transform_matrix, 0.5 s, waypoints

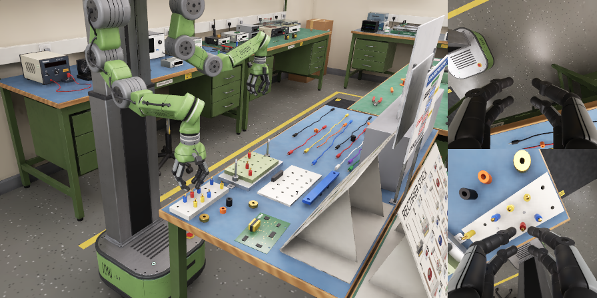R 474 -249 856, 0 1 -100, -51 -86 -1, 17, tips 18 -17 147, 18 17 147, -18 17 146, -18 -17 146. L 220 579 921, 0 0 -100, 36 93 0, 30, tips 18 23 146, 18 -23 147, -18 -23 147, -18 23 147. Base. Camera 1146 -1034 1472, -52 74 -43, 81 58 3
right matrix: 0.863 -0.506 -0.001 0.474 -0.506 -0.863 0.007 -0.249 -0.004 -0.005 -1.000 0.856; gripper: 0.017; thumb: 0.018 -0.017 0.147; index: 0.018 0.017 0.147; middle: -0.018 0.017 0.146; ring: -0.018 -0.017 0.146
left matrix: -0.934 0.358 0.003 0.220 0.358 0.934 -0.002 0.579 -0.003 -0.001 -1.000 0.921; gripper: 0.030; thumb: 0.018 0.023 0.146; index: 0.018 -0.023 0.147; middle: -0.018 -0.023 0.147; ring: -0.018 0.023 0.147
base: 0.000 0.000 0.000

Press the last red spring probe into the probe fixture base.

right matrix: 0.863 -0.506 0.002 0.474 -0.506 -0.863 0.000 -0.249 0.002 -0.001 -1.000 0.835; index: 0.018 0.016 0.147; ring: -0.018 -0.016 0.147
left matrix: -0.934 0.358 0.002 0.220 0.358 0.934 -0.002 0.579 -0.003 -0.001 -1.000 0.921; thumb: 0.018 0.023 0.147
